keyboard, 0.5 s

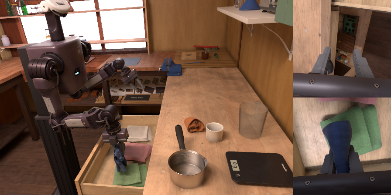R -176 657 829, 9 100 -2, 99 -9 -13, 19. L -89 544 1358, 57 82 -8, -81 58 11, 40. Base. Camera 1514, -3 42 91, 100 7 0

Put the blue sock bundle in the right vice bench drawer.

R> a13 f25 s3 i1 j5 x9
